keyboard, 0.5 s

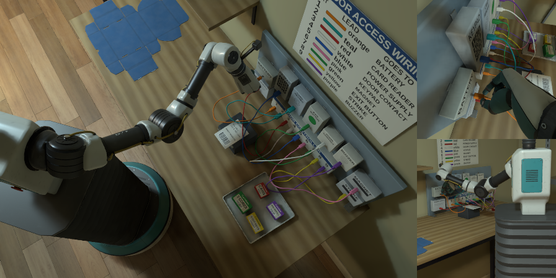R 135 1051 641, 30 81 50, 44 34 -83, 2, tips 13 34 124, 16 58 126, 7 44 69, -10 41 61, -21 40 55. Base. Camera 1216, -4 93 36, 100 5 0

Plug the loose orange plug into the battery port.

> d2 x2
